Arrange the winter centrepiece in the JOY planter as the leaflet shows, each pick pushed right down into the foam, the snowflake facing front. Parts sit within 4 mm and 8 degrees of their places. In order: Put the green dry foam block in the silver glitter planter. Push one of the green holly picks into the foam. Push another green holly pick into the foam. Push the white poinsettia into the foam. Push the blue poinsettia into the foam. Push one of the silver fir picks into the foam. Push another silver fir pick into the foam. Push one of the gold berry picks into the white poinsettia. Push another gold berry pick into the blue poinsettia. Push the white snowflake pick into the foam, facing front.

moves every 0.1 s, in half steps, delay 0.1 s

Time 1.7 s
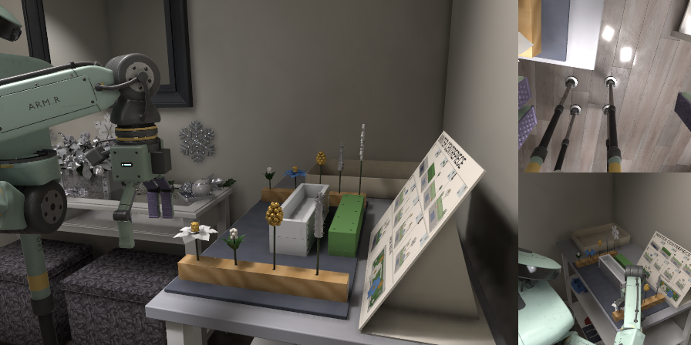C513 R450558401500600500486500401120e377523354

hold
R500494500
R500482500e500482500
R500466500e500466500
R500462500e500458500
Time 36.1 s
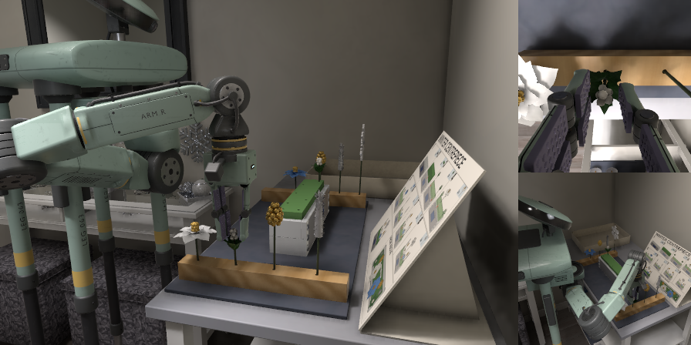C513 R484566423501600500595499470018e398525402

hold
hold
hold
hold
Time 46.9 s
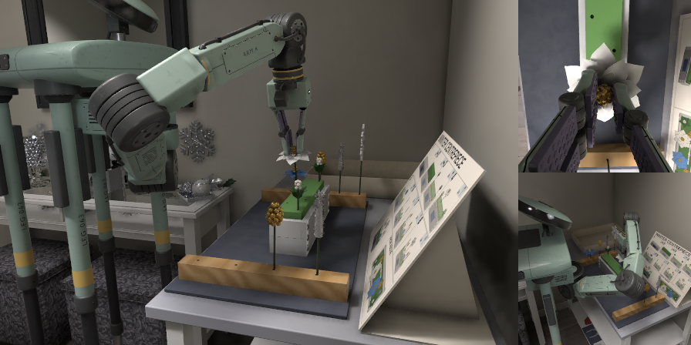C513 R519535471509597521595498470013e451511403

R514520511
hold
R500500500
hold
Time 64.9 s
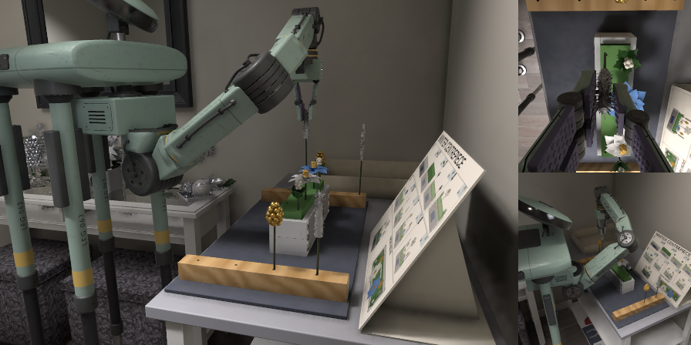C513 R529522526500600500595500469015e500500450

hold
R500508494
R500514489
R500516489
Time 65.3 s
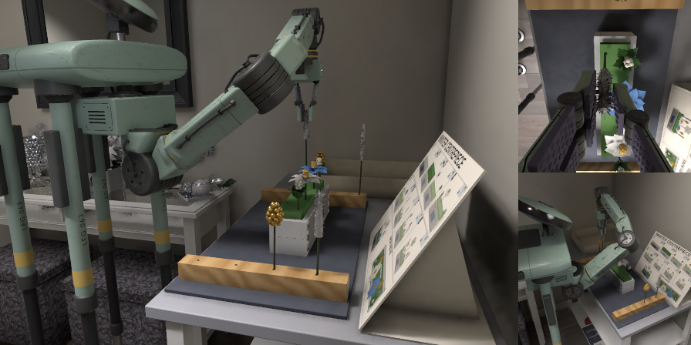C513 R529524524500600500595500469015e499501448

R500512494
R500512500
R501516501
R500526500
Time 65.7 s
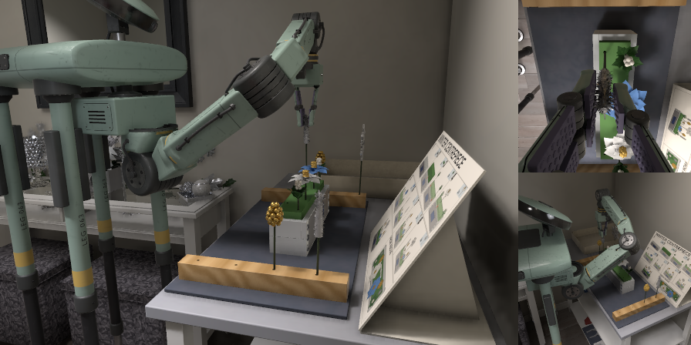C513 R529527524500600500595500469015e500502447

R500534500e503512489
R501538499e501512487
R500538500e503514489
R500532500e504514490
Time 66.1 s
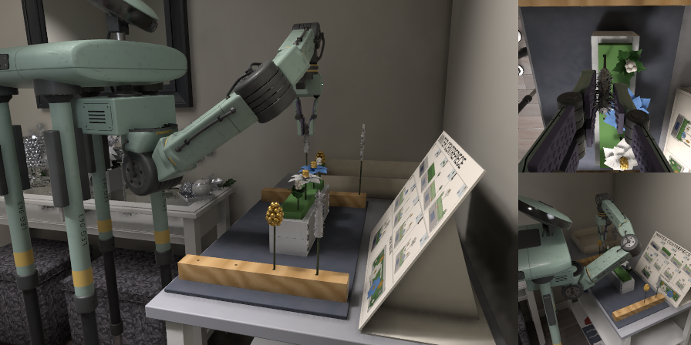C513 R529534524500600500595500469015e501505444

R500524500e503510494
R500516500
R501514499
R501502499
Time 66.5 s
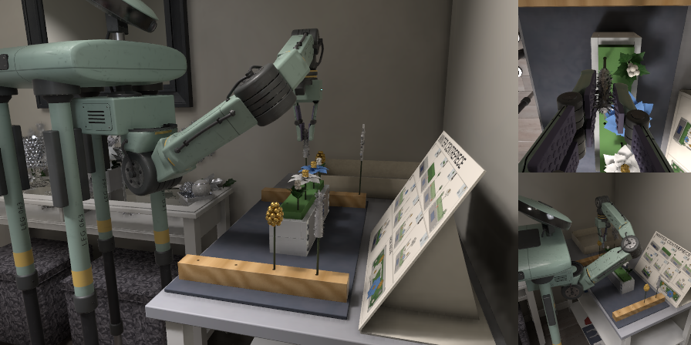C513 R529536524500600500595500469015e501506444

R501494499
R500492500
hold
hold
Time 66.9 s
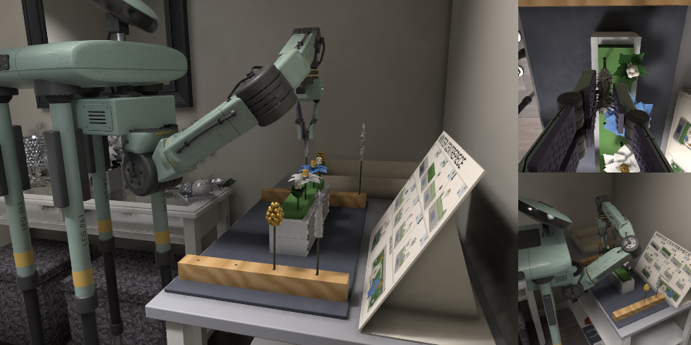C513 R529535524500600500595500469015e501506444

hold
R500504500
R500506500499500501515
R500506500
hold
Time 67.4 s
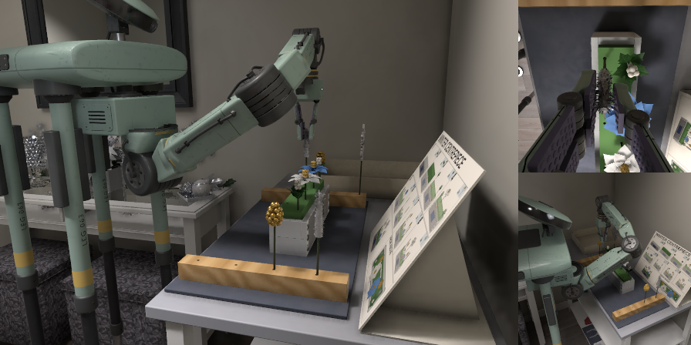C513 R529536524500600500595500469016e501506444

hold
hold
hold
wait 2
R500478500
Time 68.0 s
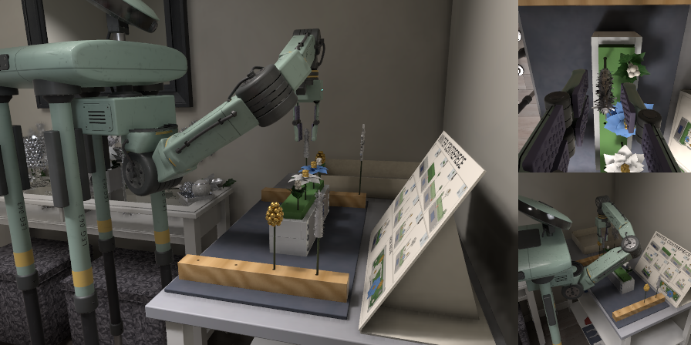C513 R529536524499600500595501469030e501506444

R500454497
R499428487e484468510
R499418470e477466500
R497444438e472486469
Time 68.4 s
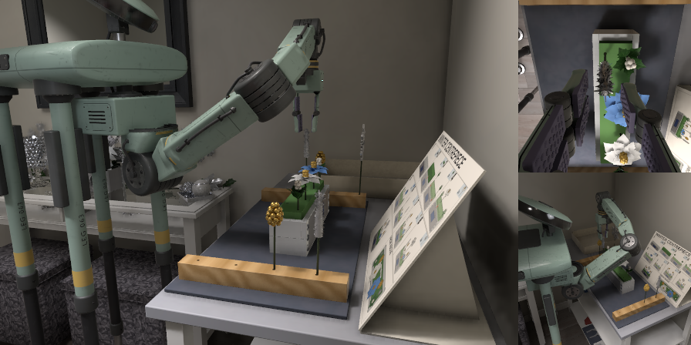C513 R529525522499600500595500469030e498501446

R496480405e463508435
R496508385e452518412
R494514384501498501500e445516414
R493518385e438516418
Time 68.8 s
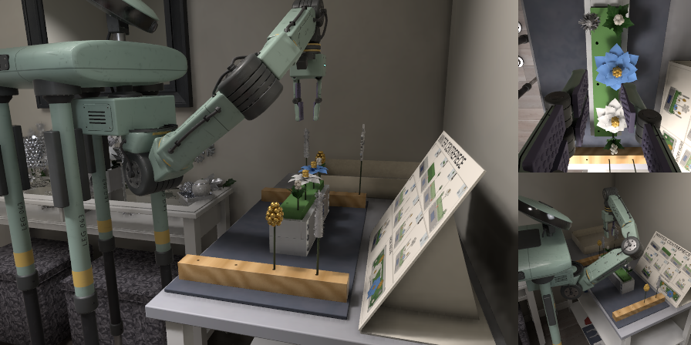C513 R528521503500600500595500469030e489503430

R494520384e433516425
R494518387e432514435
R493518388e431512442
R493518385e429514446
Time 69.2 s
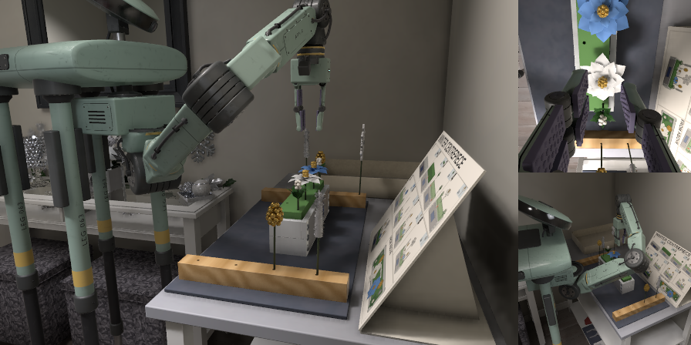C513 R527525479499600501595501470030e474507415

R496518385499500501500e431512453
R494518387e432512460
R494518387e435510466
R494518387e438510472
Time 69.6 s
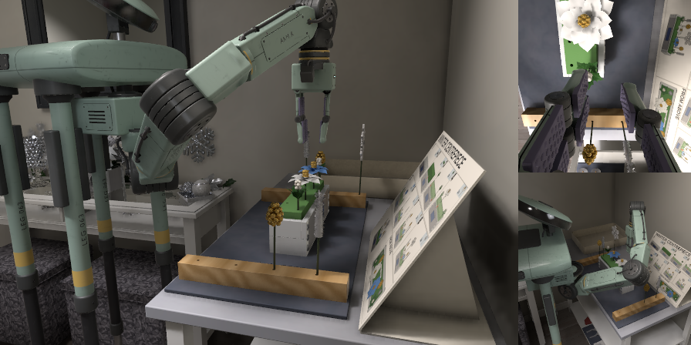C513 R525529455499600501595502470030e460510406

R496516388499500501500e443510477
R493518385e446510480
R494518387e453510484
R494518390e459508487
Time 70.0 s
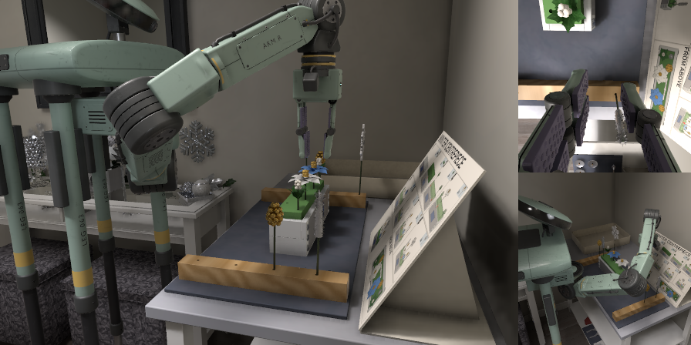C513 R524532432498600501595502470030e449512402

R496518397e467508490
R497518418e470498496
R499518445e476488501
R499510473e484486504
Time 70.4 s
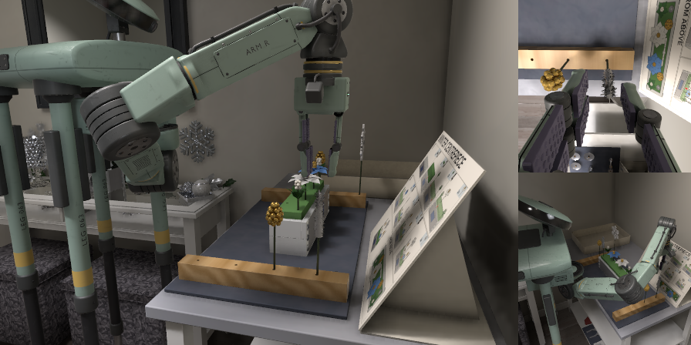C513 R523536412498600501595503470030e442512401

R499504490
R500500500500500500500
hold
hold
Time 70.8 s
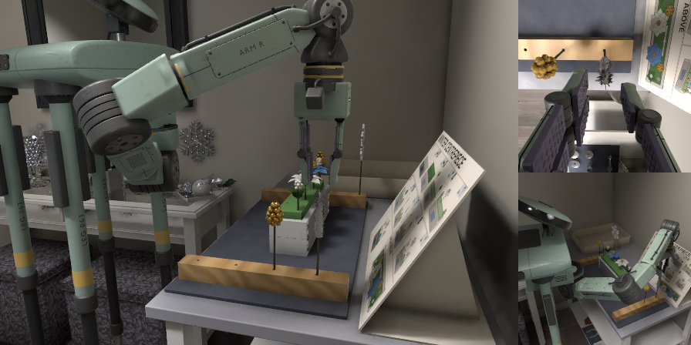C513 R522537410498600501595503470030e441512401

R500514500
R497528500
R497542500
R499546501e487520490
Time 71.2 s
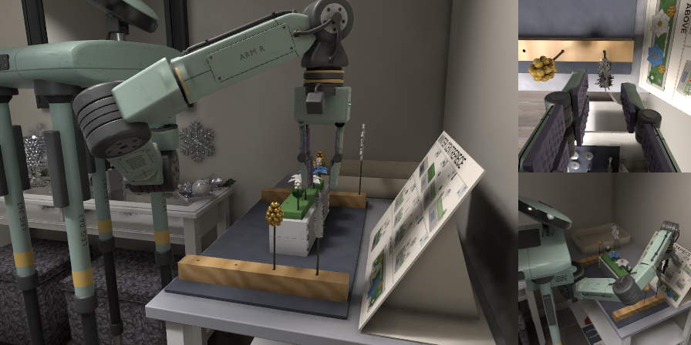C513 R522541410498600501595503470030e440515400

R500544500
R500536500
R500522500
hold
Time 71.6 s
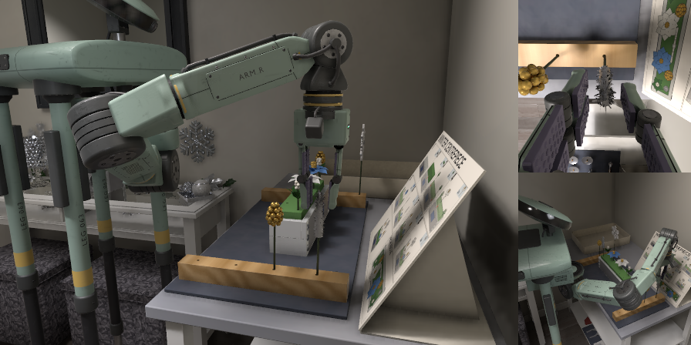C513 R522549410497600501595503470030e439518398

hold
R500498500500500500470
hold
R500500500
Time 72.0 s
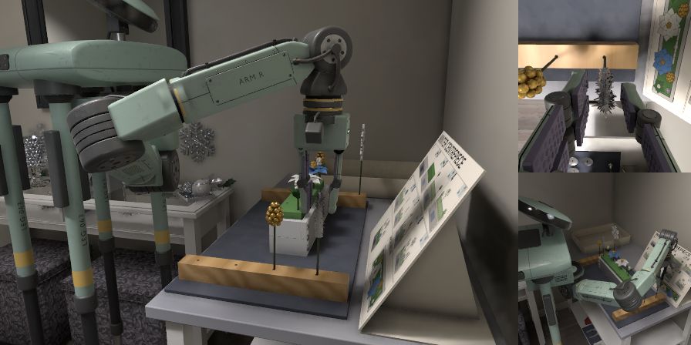C513 R522550410498600501595503470025e439518398

hold
hold
hold
hold
